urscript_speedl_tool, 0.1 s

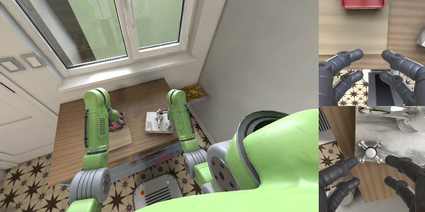R 87 699 382, 0 100 0, -9 0 100, 38, tips 19 -27 147, 18 27 146, -18 27 147, -18 -27 146. L -254 616 306, 0 100 0, 95 0 32, 26, tips 18 21 147, 18 -21 147, -18 -21 147, -18 21 147. Base. Camera 807, 0 80 59, 100 0 0

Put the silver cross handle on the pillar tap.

speedl(in_tool([-0.003, -0.002, 0.080, 0.00, 0.00, 0.09]), a=5) # right
rq_move(188) # right
set_thumb([0.000, 0.025, 0.000]) # right
set_index([0.000, -0.027, 0.000]) # right
set_middle([0.000, -0.029, -0.005]) # right
set_ring([0.000, 0.021, 0.005]) # right
speedl(in_tool([0.000, 0.000, 0.000, 0.00, 0.00, 0.00]), a=5) # left
rq_move(202) # left
set_thumb([0.000, 0.000, 0.000]) # left
set_index([0.000, 0.000, 0.000]) # left
set_middle([0.000, 0.000, 0.000]) # left
set_ring([0.000, 0.000, 0.000]) # left
set_base([0.000, 0.000, 0.00])
